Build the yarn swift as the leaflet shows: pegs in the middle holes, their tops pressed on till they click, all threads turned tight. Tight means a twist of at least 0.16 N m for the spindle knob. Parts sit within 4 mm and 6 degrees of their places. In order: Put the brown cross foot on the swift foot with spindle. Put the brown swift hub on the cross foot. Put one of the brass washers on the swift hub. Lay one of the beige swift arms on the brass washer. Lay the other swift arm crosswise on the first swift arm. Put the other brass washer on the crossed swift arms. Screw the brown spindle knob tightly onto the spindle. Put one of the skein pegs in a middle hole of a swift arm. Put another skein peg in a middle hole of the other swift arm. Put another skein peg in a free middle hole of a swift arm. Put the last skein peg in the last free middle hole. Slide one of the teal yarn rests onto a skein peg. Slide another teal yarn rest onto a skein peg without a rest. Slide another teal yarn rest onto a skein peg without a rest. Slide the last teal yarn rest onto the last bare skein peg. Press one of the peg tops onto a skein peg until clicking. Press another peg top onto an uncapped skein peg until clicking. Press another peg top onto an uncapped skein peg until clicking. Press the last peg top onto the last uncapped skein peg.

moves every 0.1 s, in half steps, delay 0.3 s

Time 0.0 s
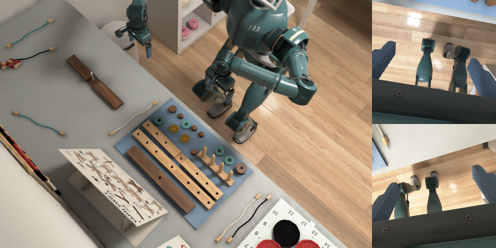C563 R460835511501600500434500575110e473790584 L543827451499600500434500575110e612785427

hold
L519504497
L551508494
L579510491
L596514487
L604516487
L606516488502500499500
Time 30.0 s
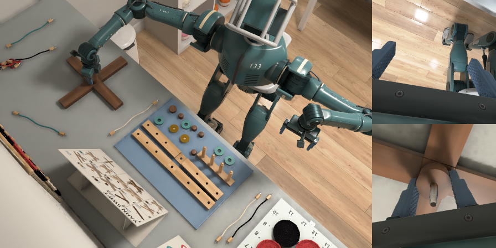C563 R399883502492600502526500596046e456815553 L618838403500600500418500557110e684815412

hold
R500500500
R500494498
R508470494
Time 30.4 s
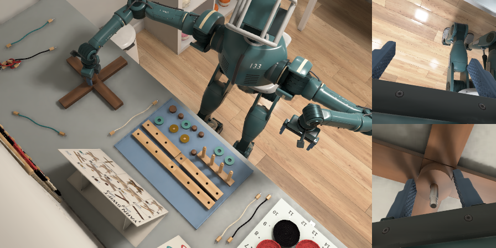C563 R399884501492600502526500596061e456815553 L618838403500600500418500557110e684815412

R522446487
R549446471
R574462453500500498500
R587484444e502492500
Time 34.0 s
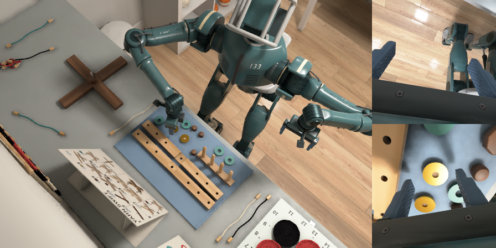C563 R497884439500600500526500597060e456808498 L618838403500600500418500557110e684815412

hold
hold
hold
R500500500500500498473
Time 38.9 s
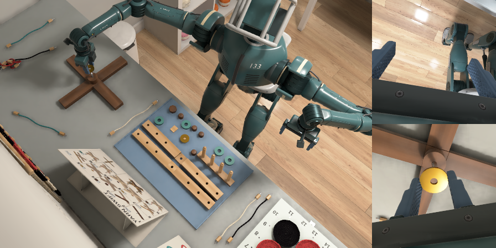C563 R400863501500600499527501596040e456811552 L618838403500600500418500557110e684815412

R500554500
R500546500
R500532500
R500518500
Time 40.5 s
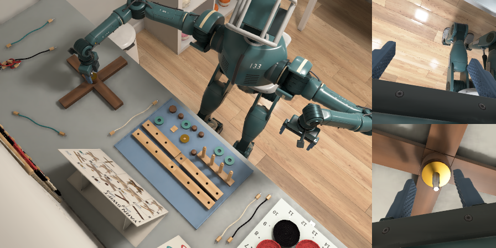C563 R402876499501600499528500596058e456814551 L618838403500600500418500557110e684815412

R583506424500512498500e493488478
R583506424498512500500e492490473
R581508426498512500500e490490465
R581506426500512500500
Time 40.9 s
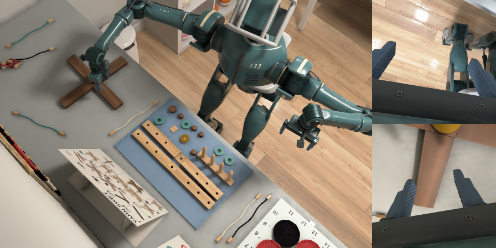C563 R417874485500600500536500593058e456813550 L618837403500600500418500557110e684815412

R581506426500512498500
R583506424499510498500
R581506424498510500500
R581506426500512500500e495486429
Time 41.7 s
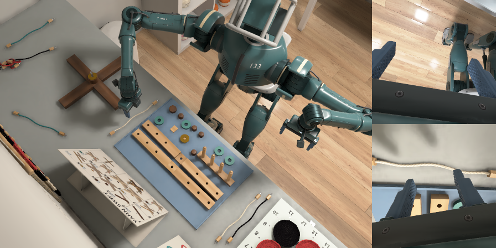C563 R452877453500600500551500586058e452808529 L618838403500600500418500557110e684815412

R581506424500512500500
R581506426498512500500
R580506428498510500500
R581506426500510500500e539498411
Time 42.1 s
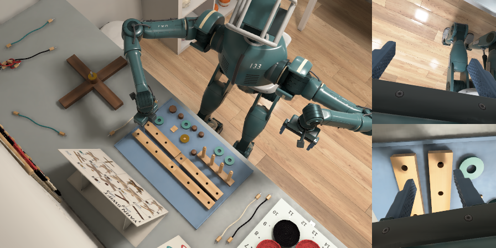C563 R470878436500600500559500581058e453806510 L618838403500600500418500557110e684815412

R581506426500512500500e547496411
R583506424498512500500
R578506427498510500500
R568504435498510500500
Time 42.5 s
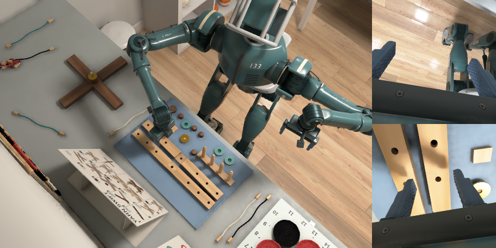C563 R488879420500600500566500576058e460806490 L618837403500600500418500557110e684815412

R556504448500508500500
R532502471
R511500490
R500500500498500500500
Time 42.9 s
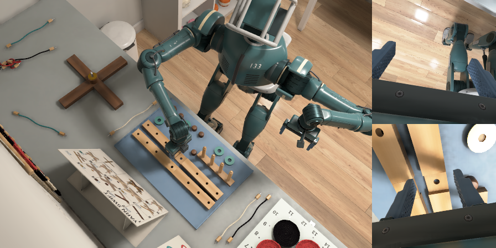C563 R504880405500600500572500570058e472808473 L618838403500600500418500557110e684815412

hold
R498500500500500500490
R498500500
hold
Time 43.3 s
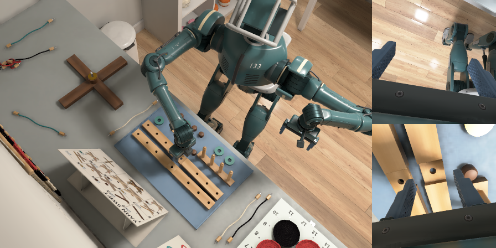C563 R507881402500600500572500569058e476809469 L618838403500600500418500557110e684815412

hold
R500504500
R500522500
R498540500
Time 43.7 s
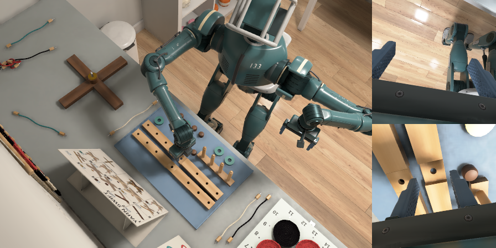C563 R507881402500600500572500569048e476809469 L618838403500600500418500557110e684815412

R498542500500500498500
R500534500
R500520500
R500506500
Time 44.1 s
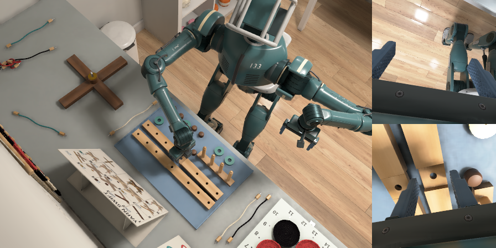C563 R506886402500600500572500569048e476811468 L618838403500600500418500557110e684815412

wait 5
R500500502
hold
hold
hold
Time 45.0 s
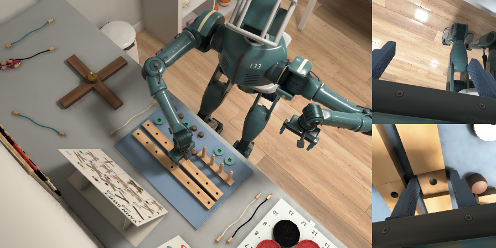C563 R506890402501600500572499569048e476814468 L618838403500600500418500557110e684815412

R500500500500500500482
hold
hold
hold
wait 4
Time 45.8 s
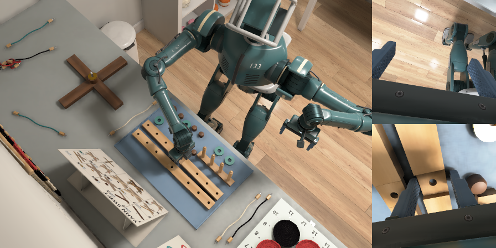C563 R506890402501600500572499569044e476814468 L618838403500600500418500557110e684815412

R500482502
R495450505
R483420516
R469410533
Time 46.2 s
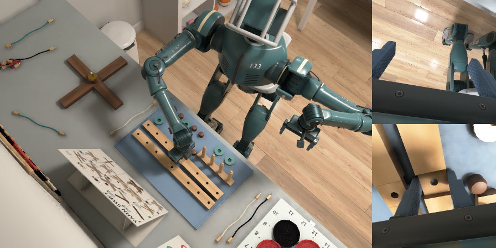C563 R506890402501600500572499569040e476814468 L618838403500600500418500557110e684815412

R452418550e458448561
R439432563
R432450572
R427464576
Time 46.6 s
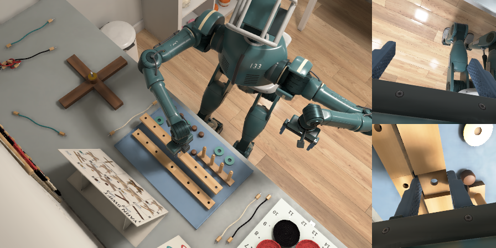C563 R503876406500600500572500569040e472806473 L618838403500600500418500557110e684815412

R425476578
R422482579
R422488581
R422492581e475502597
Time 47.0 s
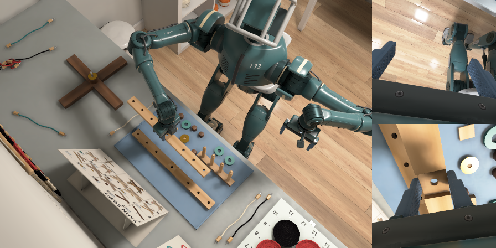C563 R489864421501600500572500569040e461799491 L618838403500600500418500557110e684815412

R422498581e482506595
R422500579e487514592
R422504579e492520589
R422504579e498520588
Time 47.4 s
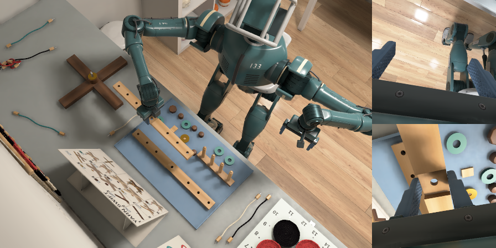C563 R472861439501600500572500569040e454800512 L618838403500600500418500557110e684815412

R422504581e504520583
R422504579
R422504579
R422502579
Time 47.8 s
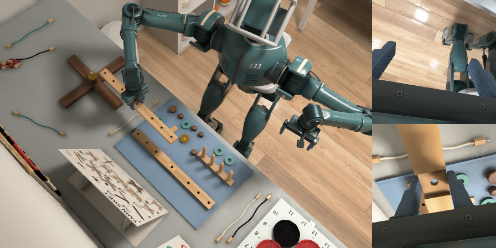C563 R453862458501600500572500570040e453805536 L618838403500600500418500557110e684815412

R422504579
R424504580
R424504580
R422504581500500502500
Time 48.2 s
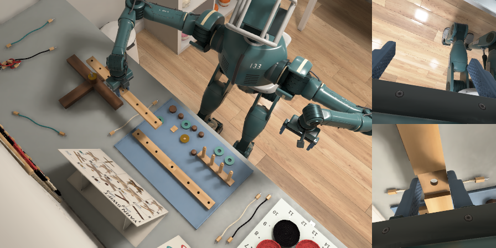C563 R438863473501600500572500570040e455809547 L618838403500600500418500557110e684815412

R422504579
R424504580
R427504574502500500500
R438502565
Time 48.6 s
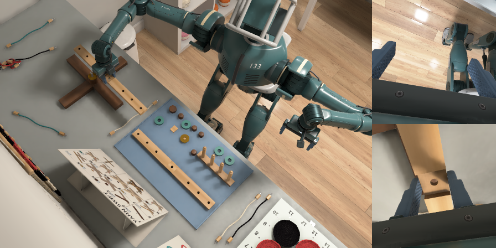C563 R419864493501600499572500570040e459814558 L618838403500600500418500557110e684815412

R458500543
R481500520
hold
hold
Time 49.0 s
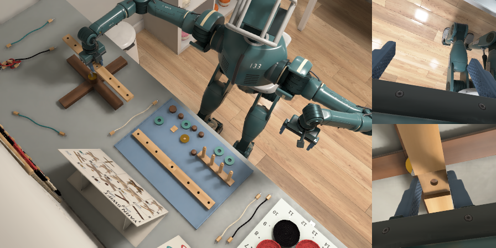C563 R406865507501600499571500570040e459815560 L618838403500600500418500557110e684815412

hold
hold
R500498498
hold
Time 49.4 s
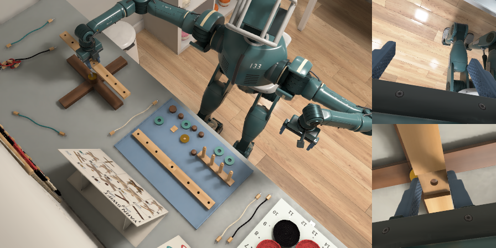C563 R403865510500600500571500570040e459815560 L618838403500600500418500557110e684815412

R500498498
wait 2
R489500477
R480502456e484480457
R482506458e487480462
R489508479
R496510493
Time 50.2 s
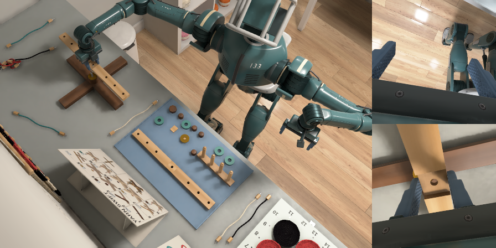C563 R402866506501600499572500570040e458814558 L618837403500600500418500557110e684815412

R499508498
R500508500
R502510500
R502524500
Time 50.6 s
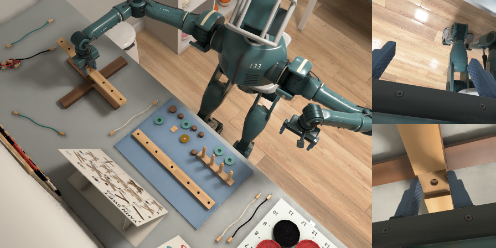C563 R400868502500600500572500570040e456812552 L618838403500600500418500557110e684815412

R500540500
R500540500
R500528500
R500514500
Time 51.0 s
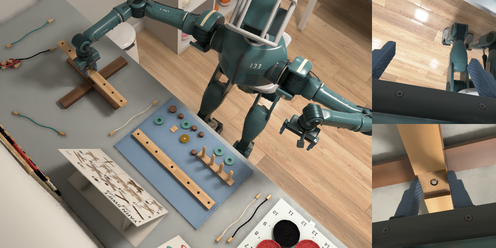C563 R400872502500600500572500570040e456813552 L618838403500600500418500557110e684815412

hold
hold
R500504500500500500518
hold
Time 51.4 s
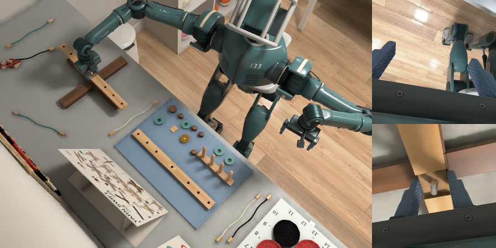C563 R400877502500600500572500570040e456814551 L618838403500600500418500557110e684815412

hold
hold
R502494500
R508470492
R518444480
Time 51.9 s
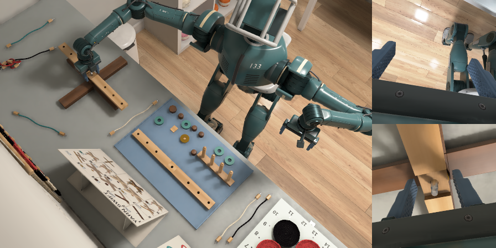C563 R400878502500600500572500570058e456814551 L618838403500600500418500557110e684815412

R538446454
R560464433
R572486419500500500500
R573500415e492488473
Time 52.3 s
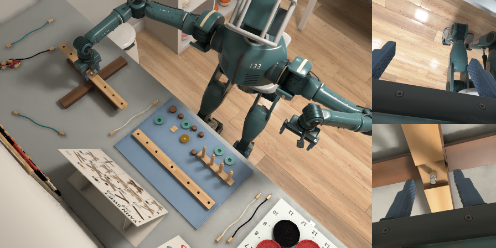C563 R402872500500600499572500570058e456813552 L618838403500600500418500557110e684815412

R573508417e492484467
R573510417
R575512416
R575512416
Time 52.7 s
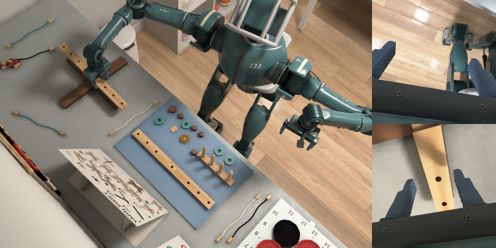C563 R416867483500600500572500570058e455811548 L618837403500600500418500557110e684815412

R573512417
R573512417e495486431
R573510417e499482430
R572510419
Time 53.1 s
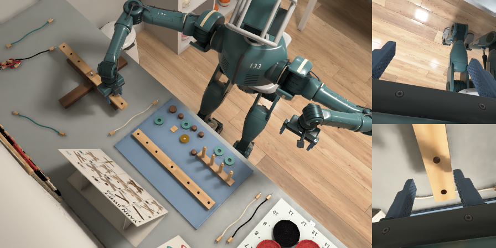C563 R432870465500600500572500570058e453808537 L618838403500600500418500557110e684815412

R573510417
R573512415
R575512416
R574510418498498500500
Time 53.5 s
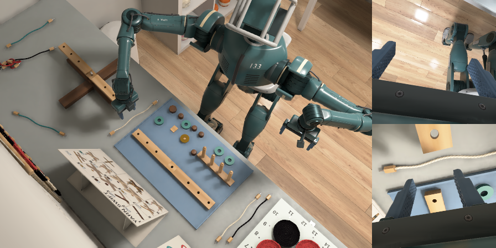C563 R450872445500600500572500570058e452805517 L618838403500600500418500557110e684815412

R573510417
R573512417e535502412
R573512417e543498410
R573512417e549506413
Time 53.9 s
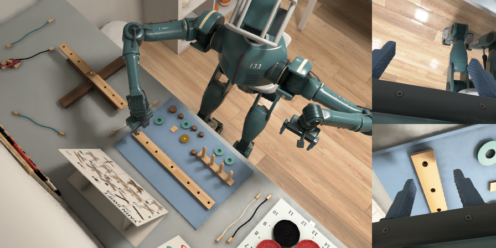C563 R464875429500600500571500570058e455806502 L618838403500600500418500557110e684815412

R574512418
R572510419
R573510417
R570510419500500502500
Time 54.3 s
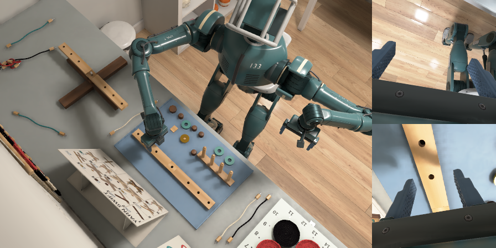C563 R480877410500600500571500570058e464807483 L618838403500600500418500557110e684815412

R566510426
R552508441
R529504466
hold
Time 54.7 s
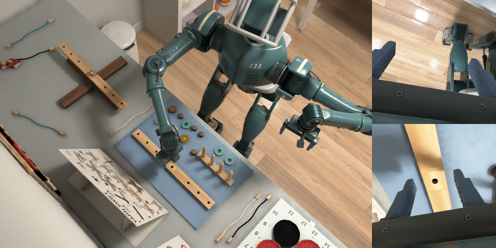C563 R496880393500600500571500570058e480811465 L618838403500600500418500557110e684815412

R498500500
hold
hold
hold
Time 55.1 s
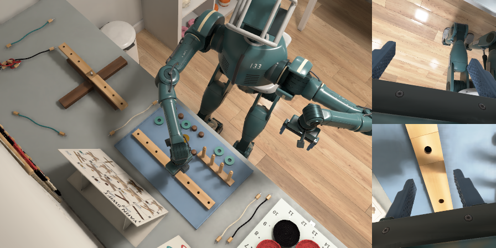C563 R503881385500600500571500570058e490814458 L618838403500600500418500557110e684815412

R498500500
hold
hold
R500502502
hold
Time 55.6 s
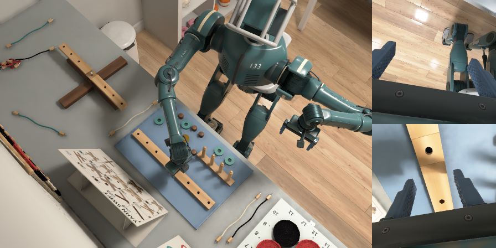C563 R503881385500600500571500570058e490814458 L618838403500600500418500557110e684815412

hold
R500516500
R500534500500498498500
R500542500
R500538500
